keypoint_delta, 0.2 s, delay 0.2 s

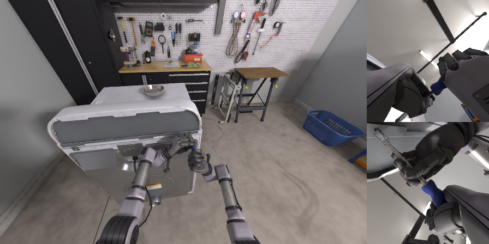R 72 417 314, 17 -98 -9, -99 -17 -2, 0, tips 20 63 108, 22 41 64, 5 38 66, -11 35 61, -27 35 55. L 57 481 395, 98 3 17, -3 100 -1, 0, tips 14 -47 122, 21 -51 125, 5 -47 124, -11 -48 122, -30 -57 109. Base. Head 0 40. Camera 1385, 0 64 76, 100 0 0

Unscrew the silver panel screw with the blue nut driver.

R540483514318533460325563462t506520481i500502498m500503496r500504497l500502500 L492498502500503503500494503t507465477i498523487m500509494r501507497l499500500 B500500500
